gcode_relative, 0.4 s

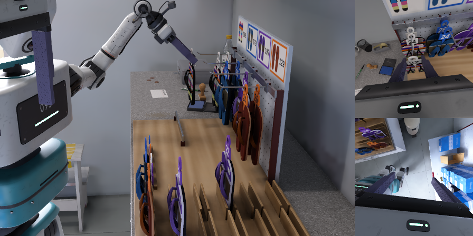R 311 -311 1345, 0 0 -100, 0 -100 0, 128. L 320 716 1195, 65 27 -71, 38 -93 0, 49. Base. Camera 702 -836 1572, -25 90 -36, 96 28 1

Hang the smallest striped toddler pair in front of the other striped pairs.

T2 G91 G1 X36.3 Y15.3 Z-4.8 A0.0 B0.0 C0.0 S44.5
